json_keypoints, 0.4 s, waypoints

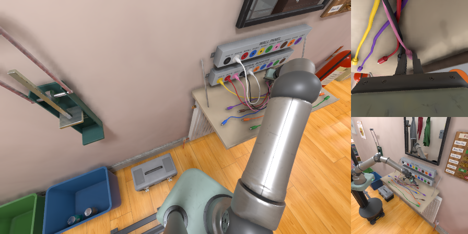R 822 90 902, 56 14 -81, -25 97 0, 13. Camera -13 190 1476, 42 31 -85, 59 -81 0
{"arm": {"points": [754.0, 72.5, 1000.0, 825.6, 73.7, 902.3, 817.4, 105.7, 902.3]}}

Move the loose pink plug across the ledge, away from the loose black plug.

{"arm": {"points": [755.7, 73.2, 998.5, 827.8, 69.6, 900.3, 817.1, 111.0, 900.3]}}
